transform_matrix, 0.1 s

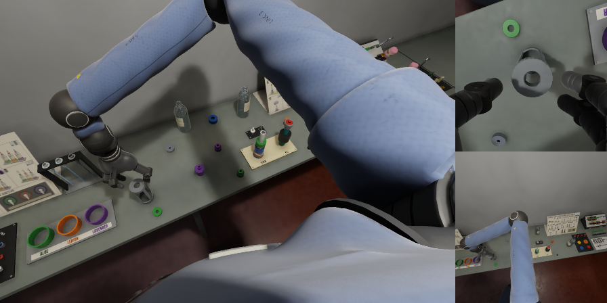R 565 170 169, 0 -1 -100, 28 96 -1, 67, tips 0 -45 177, 15 44 178, -15 44 178. Base. Head -21 57. Camera 124 -27 889, 51 -19 -84, -36 -93 0
matrix: -0.960 0.280 -0.002 0.565 0.280 0.960 -0.005 0.170 0.000 -0.006 -1.000 0.169; gripper: 0.067; thumb: 0.000 -0.045 0.177; index: 0.015 0.044 0.178; middle: -0.015 0.044 0.178
base: 0.000 0.000 0.000
head: -0.363 0.990

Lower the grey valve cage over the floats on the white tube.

matrix: -0.960 0.280 -0.008 0.566 0.280 0.960 -0.003 0.171 0.007 -0.005 -1.000 0.147; gripper: 0.066; thumb: 0.000 -0.046 0.177
head: -0.360 0.989
